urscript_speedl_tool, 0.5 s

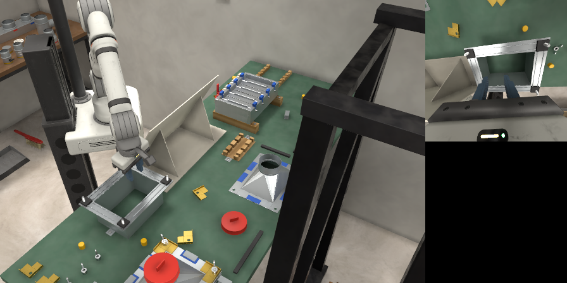R -250 855 876, -5 98 21, -58 14 -80, 34. Base. Camera 1051, -1 64 77, 100 1 0

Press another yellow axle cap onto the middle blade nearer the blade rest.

speedl(in_tool([-0.062, 0.232, 0.045, -0.03, -0.39, 0.26]), a=5)
rq_move(175)
set_base([0.000, 0.000, 0.000])
